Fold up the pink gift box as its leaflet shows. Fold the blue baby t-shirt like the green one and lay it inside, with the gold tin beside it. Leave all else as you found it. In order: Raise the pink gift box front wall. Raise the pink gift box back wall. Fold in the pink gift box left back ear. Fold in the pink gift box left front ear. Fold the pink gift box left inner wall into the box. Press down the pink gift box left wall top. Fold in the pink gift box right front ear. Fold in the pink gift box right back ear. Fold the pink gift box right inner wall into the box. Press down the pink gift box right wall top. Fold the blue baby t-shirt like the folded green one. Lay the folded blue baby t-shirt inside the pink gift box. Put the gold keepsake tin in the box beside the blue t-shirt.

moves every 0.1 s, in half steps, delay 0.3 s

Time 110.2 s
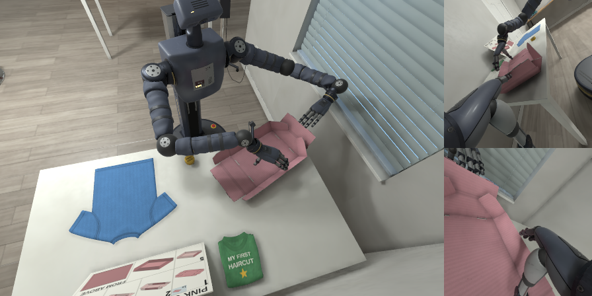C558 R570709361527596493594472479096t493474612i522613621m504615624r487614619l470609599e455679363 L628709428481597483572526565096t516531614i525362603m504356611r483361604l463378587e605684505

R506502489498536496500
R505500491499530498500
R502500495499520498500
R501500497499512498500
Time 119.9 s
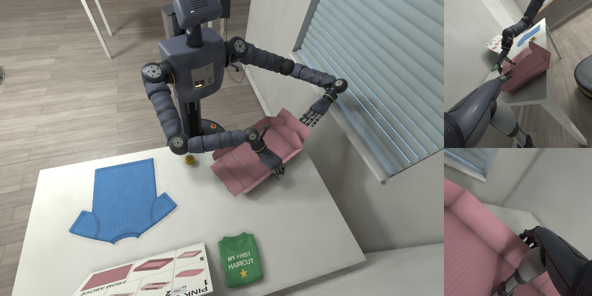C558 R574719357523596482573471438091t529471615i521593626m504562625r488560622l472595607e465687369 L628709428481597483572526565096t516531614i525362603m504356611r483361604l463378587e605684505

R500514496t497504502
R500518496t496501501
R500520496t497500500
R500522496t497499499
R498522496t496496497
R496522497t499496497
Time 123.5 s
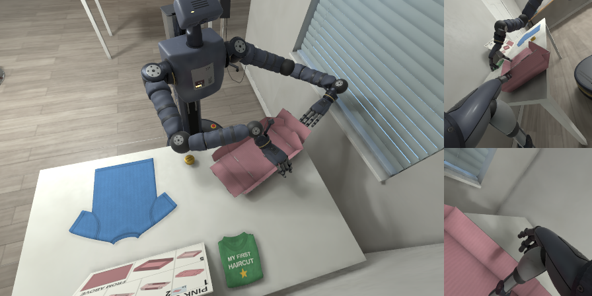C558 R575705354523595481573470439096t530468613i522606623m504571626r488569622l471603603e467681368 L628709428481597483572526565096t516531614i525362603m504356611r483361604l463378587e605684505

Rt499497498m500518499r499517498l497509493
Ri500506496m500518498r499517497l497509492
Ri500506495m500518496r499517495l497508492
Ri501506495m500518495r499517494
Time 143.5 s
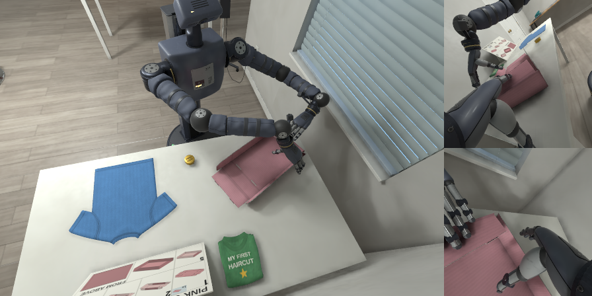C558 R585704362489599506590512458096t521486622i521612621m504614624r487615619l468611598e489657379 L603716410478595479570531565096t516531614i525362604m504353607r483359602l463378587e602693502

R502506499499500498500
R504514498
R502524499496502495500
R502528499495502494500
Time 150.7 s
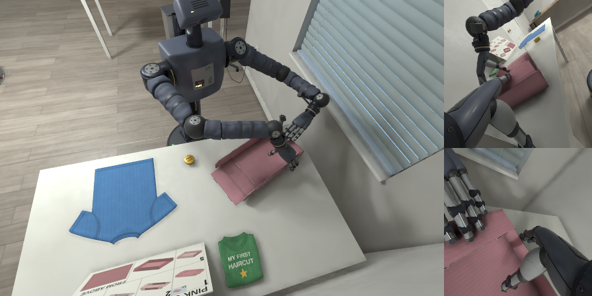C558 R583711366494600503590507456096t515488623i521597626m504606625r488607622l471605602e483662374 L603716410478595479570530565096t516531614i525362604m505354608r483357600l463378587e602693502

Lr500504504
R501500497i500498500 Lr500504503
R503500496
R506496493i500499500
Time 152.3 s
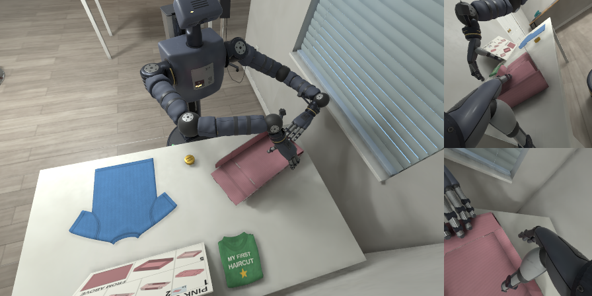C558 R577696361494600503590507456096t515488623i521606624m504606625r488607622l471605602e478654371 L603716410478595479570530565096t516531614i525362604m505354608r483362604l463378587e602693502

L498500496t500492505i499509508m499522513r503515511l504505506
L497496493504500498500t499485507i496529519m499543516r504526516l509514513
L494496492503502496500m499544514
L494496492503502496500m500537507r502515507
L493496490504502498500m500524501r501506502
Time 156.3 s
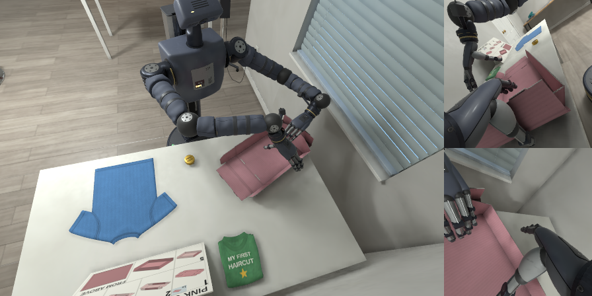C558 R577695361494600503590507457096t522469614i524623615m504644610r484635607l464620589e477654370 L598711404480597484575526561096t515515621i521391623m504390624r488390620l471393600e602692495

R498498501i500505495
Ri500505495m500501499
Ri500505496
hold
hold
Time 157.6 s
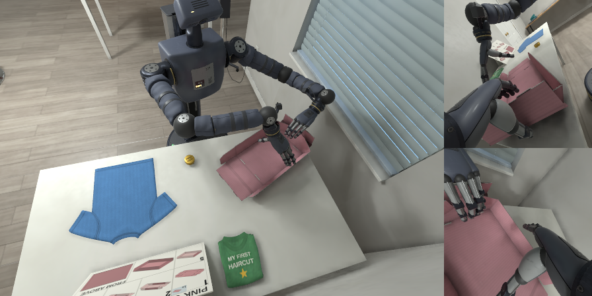C558 R569697371488599507585514449096t522469614i525633608m504649606r484635607l463620589e474653368 L603705407477596481574530561082t515504625i521406625m505406625r488406621l472403606e603690496

R468516550508514512500 L533456524490502511500t499491500i500505500m500505500r500505500l500507501
R469518552507514510500 L539468528490502511500t500491500m500503500l500505500
R473518546507516510500 L536484525493502510500t500495500m500501500l500505500
R479520536509514509500 L526498519496502506500t500493499i500506499m500503499l500504500
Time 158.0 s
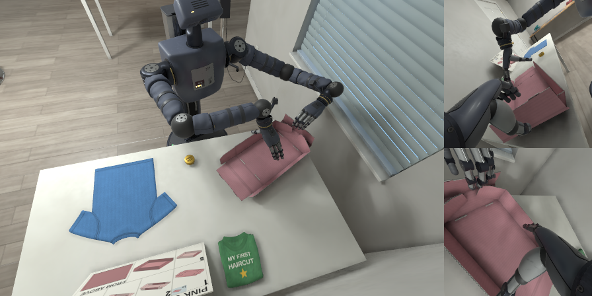C558 R561700383482597514577523441096t522469614i525633608m504649606r484635607l463620589e473652367 L608694411469592475572540557060t515494625i521420626m504418626r488419621l472412609e604686497

R486522522507510506500 L519514513t500499500i500501500m500501500r500501500
R493526508504506503500 L516522510t500495500i500502500m500503500
R496530502 L510524507t500499500i500497500m500500501
R498534501 L504524503
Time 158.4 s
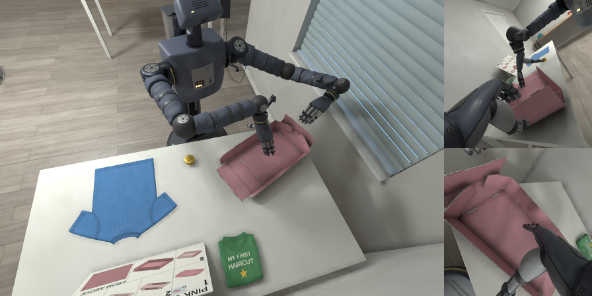C558 R556704391478595521569531435096t522469614i525633608m504649606r484635607l463620589e474654368 L614691415463589471570547554051t515487625i521422625m504420625r488420621l472418609e605685497

R496538502 L500524500m500499500
R496540502 L499522498
R500534500 L499518498
R500524500e500506500 L500512500
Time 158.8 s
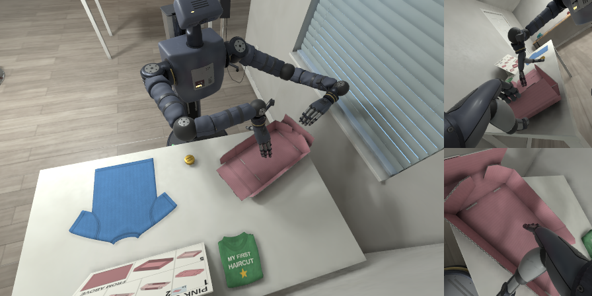C558 R555711393477595523567533434096t522469614i525633608m504649606r484635607l463620589e474657368 L617697417463588471570547554048t515485625i521422625m504422626r488421622l472419609e605686497

R500512500 L500506500
hold
hold
hold
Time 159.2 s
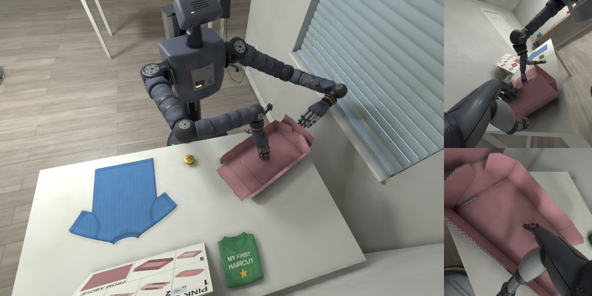C558 R554717393477595523567533434096t522469614i525633608m504649606r484635607l463620589e473661368 L616700416463589471570547554048t515485624i521421625m504422626r488421622l472419609e604688497

hold
R500506500
R500510500
R498510501
R498510501
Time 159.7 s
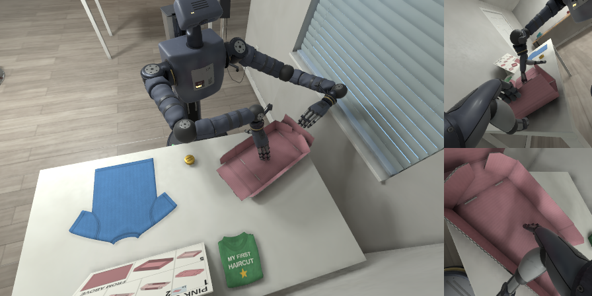C558 R555718393477595523567532434096t522469614i525633608m504649606r484635607l463620589e473661368 L617700416463589471570546554048t515485624i521421625m504422626r488421622l472419609e604688497

R500512500m500499502
R499512498m500498503
Rm500497504
R499512498m500495506
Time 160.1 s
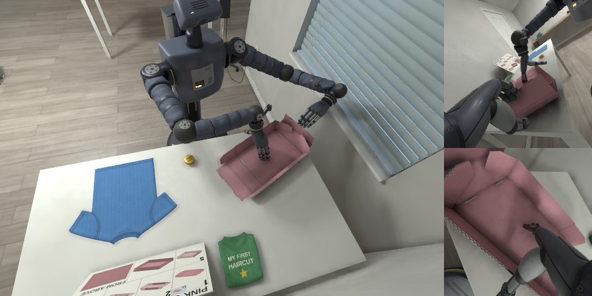C558 R554719393478595522568531433096t522469614i525633608m504650605r484635607l463620589e473662368 L616700416463589471570546554048t515485624i521421625m504422626r488421622l472419609e604688497

R499514498m500494506
Rm500495505
Rm501501498
Rm501503496
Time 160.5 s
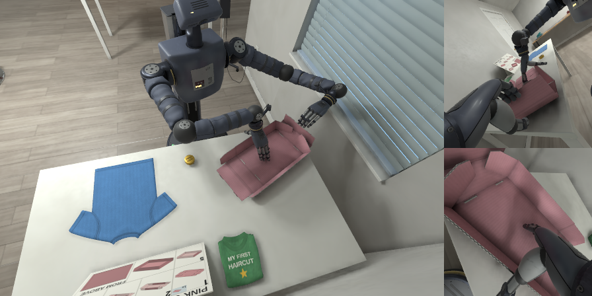C558 R555719393479596521568530433096t522469614i525633608m504651606r484635607l463620589e473662367 L616700417463589471570546554048t515485624i521421625m504422626r488421622l472419609e604688497

Rm501504495
Ri501504496m501500498
Rt499500500i501505495m500501499
Rt499505503
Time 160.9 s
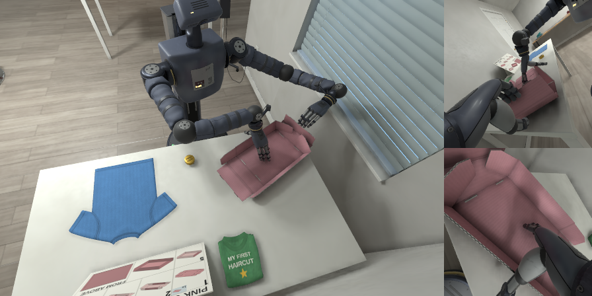C558 R555720393479596520568529433096t522469614i525634607m504652603r484635607l463620589e473662367 L616700417463589471570546554048t515485624i521421625m504422626r488421622l472419609e604688497

Rt498515508m500500501
Rt499522509i500499501m500495506r500498502
Rt499518507i500499501m500490511r500496503
Ri500499501m499486513r500494505
Rt500508502m499486513r500493505
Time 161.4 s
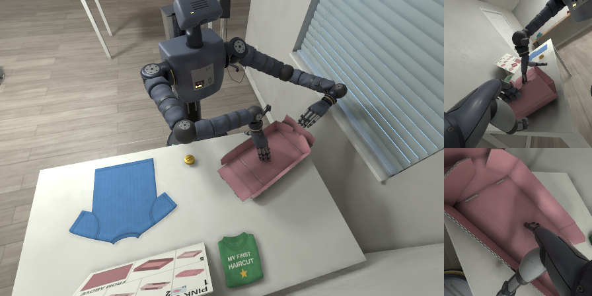C558 R555720393479595521568530433096t520474617i525638604m505654600r484637605l463620589e473662367 L616700416463589471570546554048t515485624i521421625m504422626r488421622l472419609e604688497

R498512501t504507502i500499501m499486513
R496514502505500506500t508507501m499486512r501498502
Rt506506501i500498501r501502499
Rt506504501r501505496
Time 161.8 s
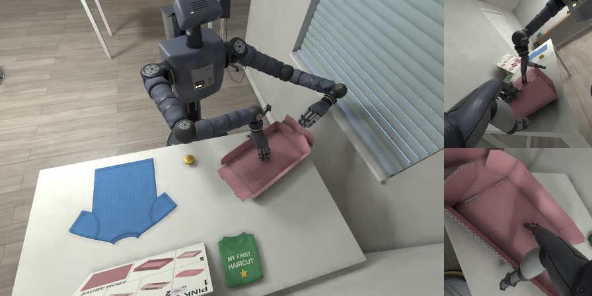C558 R555720392479596521568529433096t519489623i525636605m504652604r484634608l463620589e473662367 L616700416463589471570546554048t515485624i521421625m504422626r488421622l472419609e604688497

Rt502504501m500486512r500507494
hold
Rt507502500m500499501r499499501
Rt495500500m500498502
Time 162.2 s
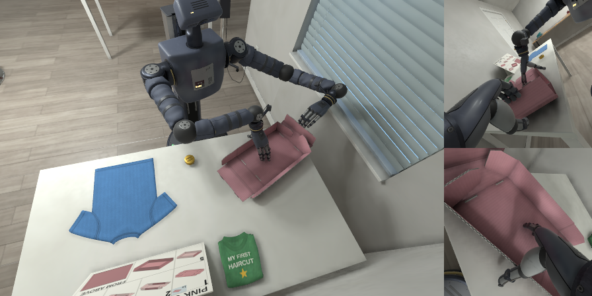C558 R555720392479596520568529433096t525493624i525634607m504650605r485633609l463620589e473662367 L616700416463589471570546554048t515485624i521421625m504422625r488421622l472419609e604688497

Rt497500500
Ri500499501m501493507
Rt502500499i499496504m501490509r501497502
Rt505500499i499494505m501487512r501496502
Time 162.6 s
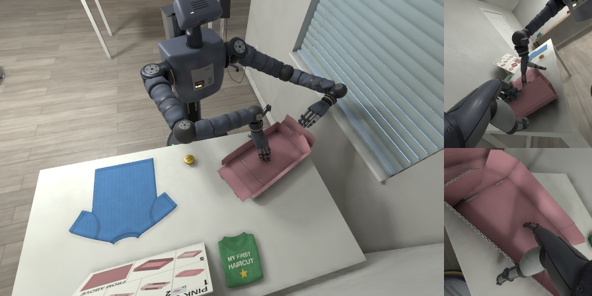C558 R555720392479596521568529433096t528493624i525634607m504652603r484636606l463620589e473662367 L616700416463589471570546554048t515485624i521421625m504422625r488421622l472419609e604688497

Ri499494505m501487512r501496502
hold
R495512503t506501500i500503497m500499502r499502499
Rt508500500i500506495m500498503
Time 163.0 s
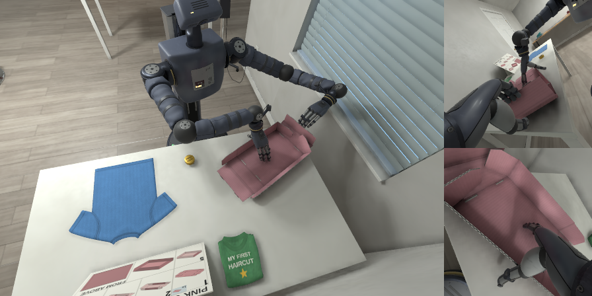C558 R555720392479596520568529433096t527492623i525633608m504651604r484634607l463620589e473662368 L616700416463589471570546554048t515485624i521421625m504422625r488421622l472419609e604688497

Rt509499500i501508493m499497504
Rt505499500m500493507r500502499
Rt495499500i500499500m500494506
Rt489500501i500496504m500495505r500501500
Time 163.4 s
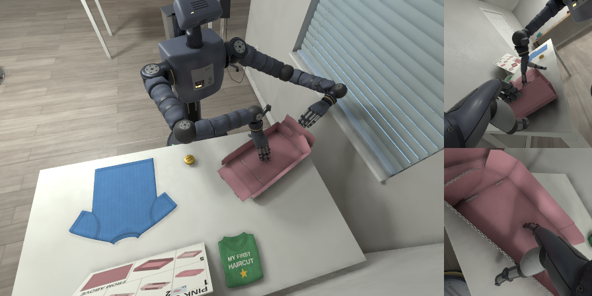C558 R555720393479596520568529433096t533491623i525634607m504653603r484634607l463620589e473662367 L616700416463589471570546554048t515485624i521421625m504422625r488421622l472419609e604688497

Rt481501501m500494505 L502502499
Rt475503500m500493506r500499501 L502508499
Rt474503499i500498502m501491509r500497502 L501512497
Rt483504499i499500499m501487512r500499500 L498514496
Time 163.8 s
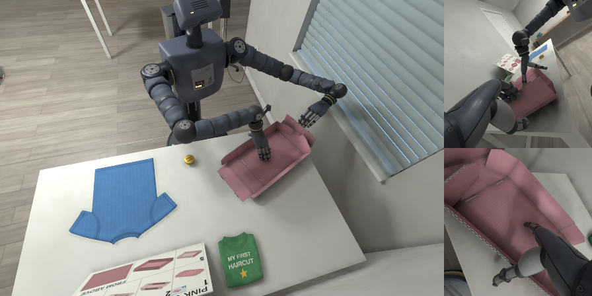C558 R555720393479596520568529433096t535490623i525637604m504653603r484636606l463620589e473662368 L616700416463589471570546554048t515485624i521421625m504422625r488421622l472419609e604688497

Rt503502501i499503497m501488512r500500499 L494512492e497500504
Rt508501501i499505494m501487511r500500499 L484506485
L475502481
Rt518499500i501499500m500498502r500500501 L472502478
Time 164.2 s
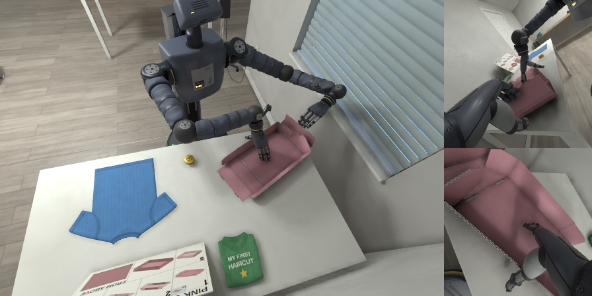C558 R555720393479596520568529433096t506491622i525635607m504652603r484635607l463620589e473662368 L616702416463589471570547554048t515485624i521421625m504422625r488421622l472419609e604689497

Rt514499501i501499501m499497504 L474504477
Rt511498500m498495506 L475506479
Rt511498499i501504496m498493508r500498501 L475508479
Rt500499499i502505494m498490510 L476508478
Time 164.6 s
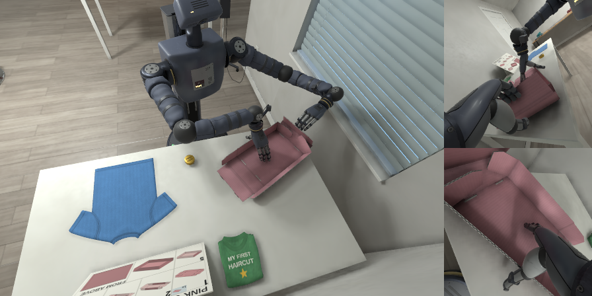C558 R555720392479596520568529433096t516490623i524636606m505651604r484635606l463620589e473662368 L612702413463589471570546554048t515485624i521422625m504422625r488421622l472419609e603690497

Rt495500500m498487512r501498500 L480508481i500500501
Rt491501500i501503497r501498501 L489506490
Rt489501501i499500500m500488511r501500500
Ri499499501r500501500
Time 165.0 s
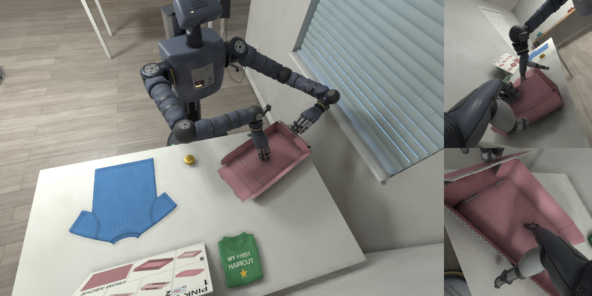C558 R555720393479596520568529433096t531488623i525635606m504652603r484635607l463620589e473662368 L607703409463589471570546554048t515485624i521422625m504422625r488421622l472419609e602692496

R499500498500500500500t497502501i499498502m502489510
Rm502490509
R500504500t500502500m502492506
Rt499504500i500499500m502497501
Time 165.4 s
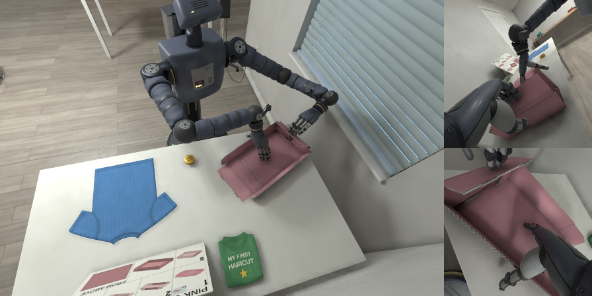C558 R555720392479596520568529433096t519489623i525636606m503651605r485634607l463620589e473662368 L605704408463588471570547554048t515485624i521421626m504422625r488421622l472419609e602692496

Rt501504500m502501498 Li500501499
Rt504504500m501504495
Rt501503501m501506495 L499500498
R500504500t499503501m500503497
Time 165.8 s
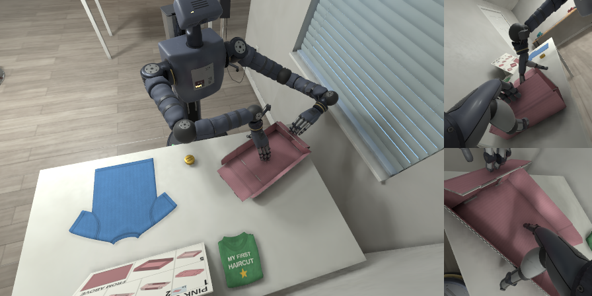C558 R555719392481596519569527432096t519489623i525634607m505646609r484635607l463620589e473661367 L605704408463588471570547554048t515485624i521421626m504422625r488421622l472419609e602692496

R500508500m499499502
R500510500t501501501m499499502 Li500499500
R500512500m499498504
R499512498m499496505
